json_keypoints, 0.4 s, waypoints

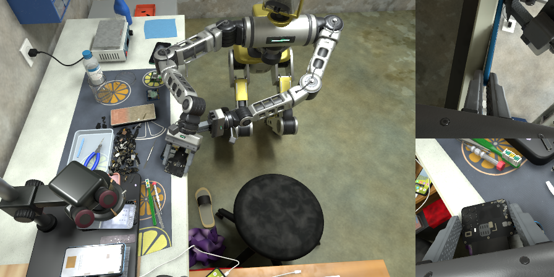R 616 -436 18, 61 -34 -72, -42 -91 8, 68. L 456 -379 1, 27 -96 3, 0 3 100, 7. Camera 1119 -350 858, -59 3 -81, 6 100 -1
{"right": {"points": [542.8, -394.9, 104.0, 633.9, -395.9, 14.5, 597.4, -475.3, 21.1]}, "left": {"points": [423.4, -263.1, -2.7, 455.6, -378.2, 14.5, 455.6, -379.1, -12.4]}}

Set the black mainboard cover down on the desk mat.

{"right": {"points": [542.7, -395.0, 104.0, 632.2, -399.5, 14.6, 598.8, -472.1, 20.8]}, "left": {"points": [423.3, -263.1, -2.7, 455.6, -378.3, 11.1, 455.6, -378.9, -8.9]}}
